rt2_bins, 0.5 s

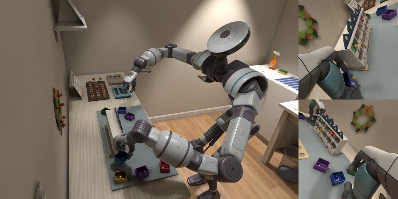R 659 -330 152, 12 7 -99, 85 50 14, 18, tips 24 32 133, 25 85 135, 9 55 92. L 811 211 87, 3 2 -100, -59 80 0, 26, tips 22 -25 153, 22 -89 154, 9 -54 81. Base. Camera 972 1013 909, -29 -81 -51, -95 31 5

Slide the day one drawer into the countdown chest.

0 128 128 128 128 128 128 217 128 128 128 128 128 128 128 128 128 125 126 228 128 129 126 229 128 128 128 128 128 128 128 126 126 128 128 128
